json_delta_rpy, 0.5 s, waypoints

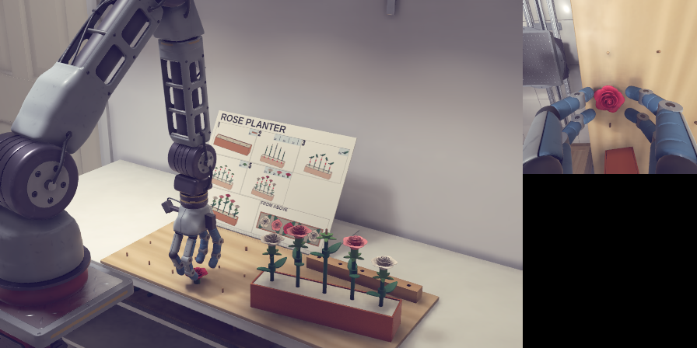R 605 -37 52, 0 0 -100, 100 0 0, 44, tips 18 -30 147, 18 30 146, -18 30 146, -18 -31 147. Base. Camera -416 -927 802, 76 53 -37, 57 -82 0

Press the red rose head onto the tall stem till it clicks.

{"arm": {"position": {"x": -0.6, "y": 0.2, "z": -12.7}, "rotation": {"roll": 0.0, "pitch": -0.1, "yaw": -0.2}, "grip": 0.24, "thumb": {"thumb_x": 0.0, "thumb_y": 8.2, "thumb_z": 0.0}, "index": {"index_x": 0.0, "index_y": -7.5, "index_z": 0.0}, "middle": {"middle_x": 0.0, "middle_y": -6.0, "middle_z": 0.0}, "ring": {"ring_x": 0.0, "ring_y": 7.8, "ring_z": 0.0}}, "base": {"forward": 0.0, "left": -0.1, "turn_left": 0.0}}
